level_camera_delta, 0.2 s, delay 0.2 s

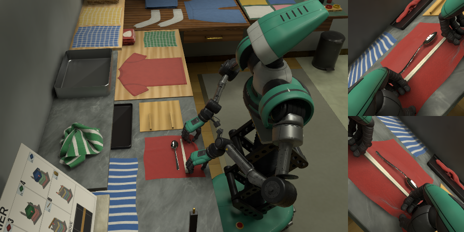R 89 1197 1161, -3 100 0, -96 -3 -29, 9, tips 16 39 121, 21 61 124, 4 65 124, -13 64 122, -28 66 109. L 107 1188 973, -1 100 1, 99 1 -14, 31, tips 15 -24 125, 21 -69 126, 4 -70 125, -12 -70 122, -28 -72 109. Base. Camera 1210, 0 66 75, 100 0 0

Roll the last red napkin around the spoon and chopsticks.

R498505500500500500492t500505499i500497499m500496500r500496500l500496500 L500500500500500500499t500500499i500500500m500500500r500500500l500500500 B500500500
